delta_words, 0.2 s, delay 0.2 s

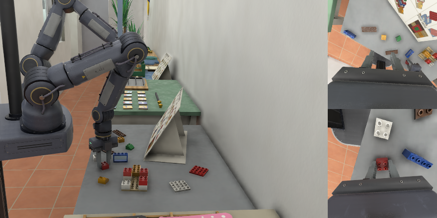R -229 599 1157, 0 100 0, 80 0 60, 31. L -203 348 1455, 0 100 0, 56 0 -83, 46. Base. Camera 619, 1 29 96, 100 -4 0

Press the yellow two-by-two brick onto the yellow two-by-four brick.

R up 9 near 1 cw 1 close 31 L right 1 down 7 near 2 B500500500
